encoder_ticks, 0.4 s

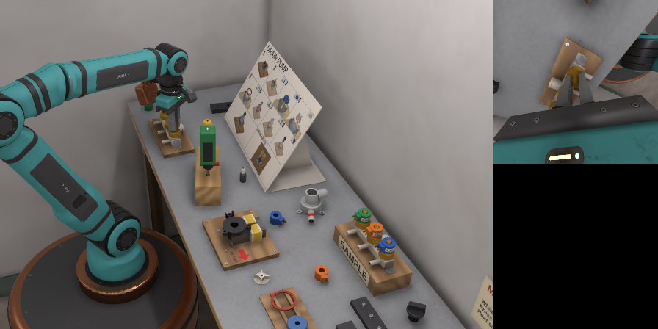R joints -1 -31 133 0 78 -103, 336 3 83, 0 0 -100, -97 -24 0, 13. Camera -685 -1194 1112, 60 53 -60, 67 -74 2
2039,1691,3560,2046,2941,874,13

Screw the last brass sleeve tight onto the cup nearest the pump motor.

2039,1691,3563,2047,2935,1536,0
